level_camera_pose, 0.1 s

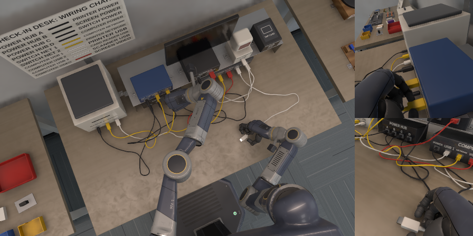R 309 1237 152, -38 88 -29, -61 0 79, 15, tips 17 26 106, 17 68 108, 6 44 74, -10 41 66, -21 39 60. L -30 1116 315, -24 90 36, 88 4 48, 2, tips 15 -36 106, 18 -61 110, 7 -45 63, -10 -43 56, -22 -42 51. Base. Camera 1996, 0 98 19, 100 0 0
R577809288462588471439500579015t500500500i500500500m500500500r500500500l500500500 L492779329476590536588504548002t500500500i500500500m500500500r500500500l500500500 B500500500

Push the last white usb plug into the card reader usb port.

R577810288463588472439500579015t500501500l501500500 L492779330476590536588504548000t508475483i508530475
